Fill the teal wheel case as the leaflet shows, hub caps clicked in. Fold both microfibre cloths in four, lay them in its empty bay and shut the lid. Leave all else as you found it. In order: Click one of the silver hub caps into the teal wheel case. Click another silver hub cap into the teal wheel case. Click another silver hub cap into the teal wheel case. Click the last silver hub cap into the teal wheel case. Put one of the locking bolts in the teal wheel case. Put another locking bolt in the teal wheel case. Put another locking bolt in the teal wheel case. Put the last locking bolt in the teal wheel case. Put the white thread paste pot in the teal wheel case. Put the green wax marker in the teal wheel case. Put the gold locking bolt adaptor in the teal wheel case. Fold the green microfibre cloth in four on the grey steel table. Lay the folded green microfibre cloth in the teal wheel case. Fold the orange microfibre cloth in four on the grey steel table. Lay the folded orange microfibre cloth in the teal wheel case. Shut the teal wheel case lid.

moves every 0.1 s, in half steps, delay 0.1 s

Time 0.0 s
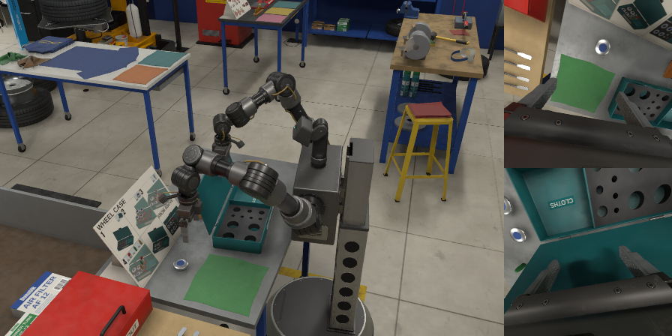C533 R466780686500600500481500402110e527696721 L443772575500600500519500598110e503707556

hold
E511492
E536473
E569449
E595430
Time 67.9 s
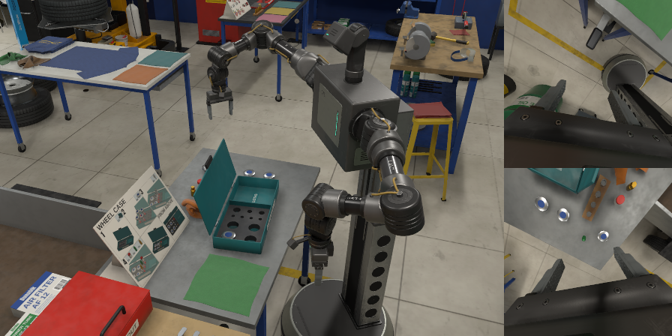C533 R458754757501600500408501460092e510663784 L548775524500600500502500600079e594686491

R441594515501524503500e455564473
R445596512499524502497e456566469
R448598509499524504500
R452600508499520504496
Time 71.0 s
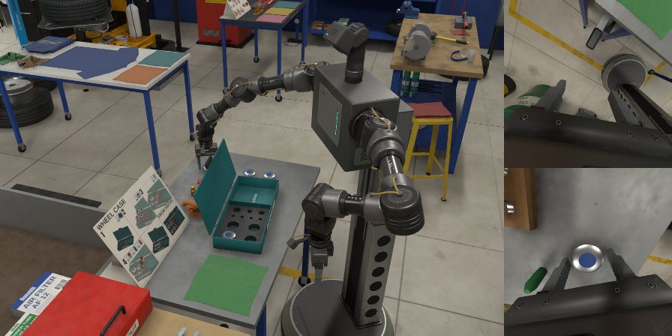C533 R438827761499600500401500484060e487716752 L548775524500600500502500600079e594686491

R500500500500500500460
R500500500500500500490
R500500500500500500490
R500500500500500500490
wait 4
R500476500
R503450499
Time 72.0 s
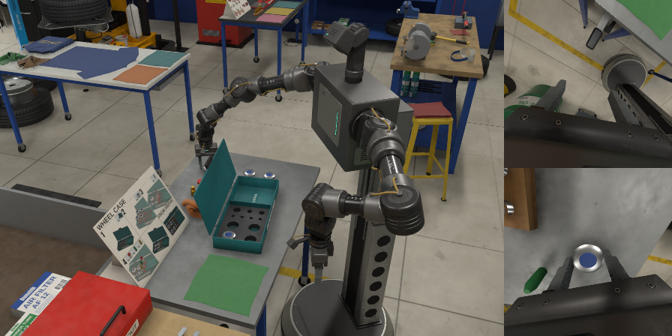C533 R438826761500600500401500484055e487716752 L548775524500600500502500600079e594686491

R509422499
R524410494501498498500
R552422487499492497500
R580448480499486497500
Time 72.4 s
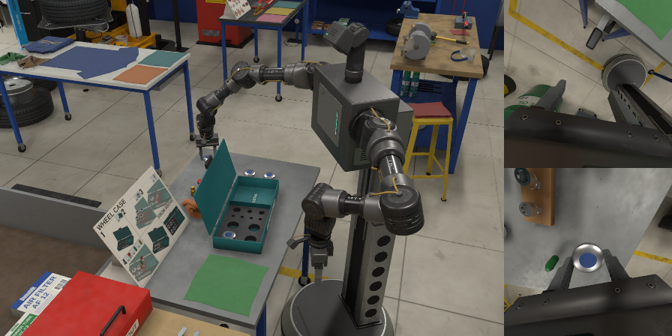C533 R441810760499600501401499483055e489702762 L548775524500600500502500600079e594686491

R598470476499484497500
R603482474499482497500
R603490474498482499500e553490558
R604490472500482500500e552498551
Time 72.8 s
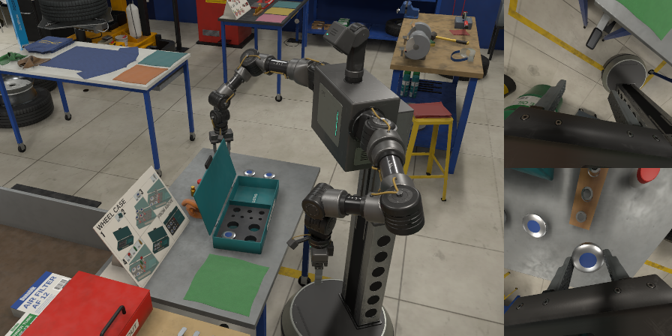C533 R461804755500600500404500471055e499693777 L548775524500600500502500600079e594686491

R603490467500482500500
R599490462501482498500
R591490450499480497500
R579490435499478497500
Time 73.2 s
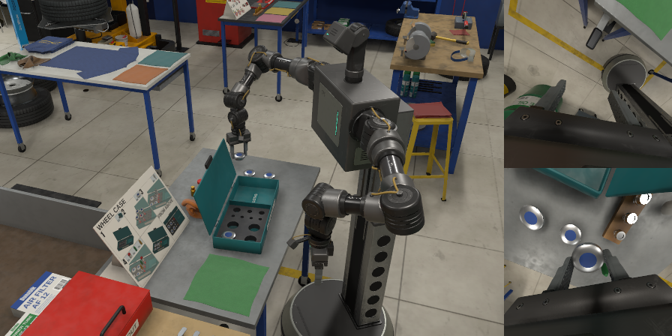C533 R482802748500600500409500459055e508692785 L548775524500600500502500600079e594686491

R562492418500476500500e478518479
R542494407500474500500
R522498397501472498500
R504498395501474498500
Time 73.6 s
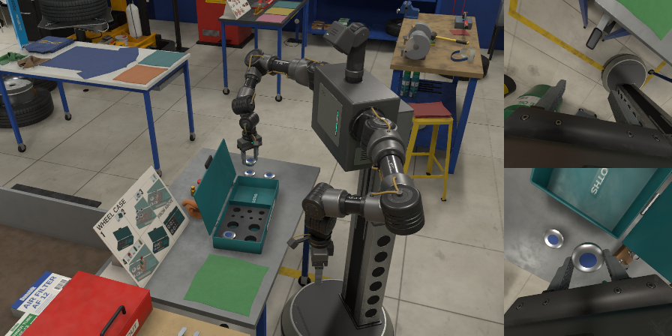C533 R494801731500600500418500443055e504695782 L548775524500600500502500600079e594686491

R490500392500476500500
R483500394498478499500
R481500395498478499500e438508396
R482500398500478500500e443502394
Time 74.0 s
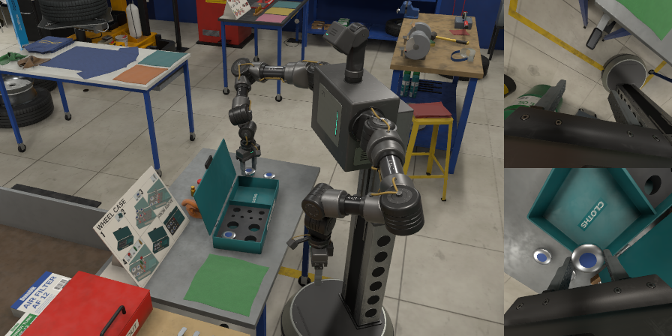C533 R491801709500600500429500430055e489699763 L548775524500600500502500600079e594686491

R481498395500476500500
R479498394500478500500
R481500395500478500500
R481500395497478501500
